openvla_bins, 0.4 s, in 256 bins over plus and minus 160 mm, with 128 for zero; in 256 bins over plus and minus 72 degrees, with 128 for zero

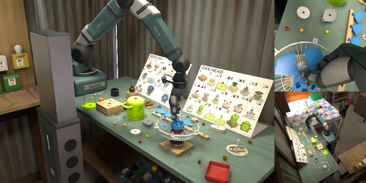R 179 115 1096, 13 95 -29, -16 31 94, 0, tips 41 34 123, 20 44 117, 5 40 64. Base. Camera 615, 0 -94 -33

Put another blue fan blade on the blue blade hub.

127 129 127 128 128 128 0 128 128 128 128 128 128 128 128 128 128 128 128
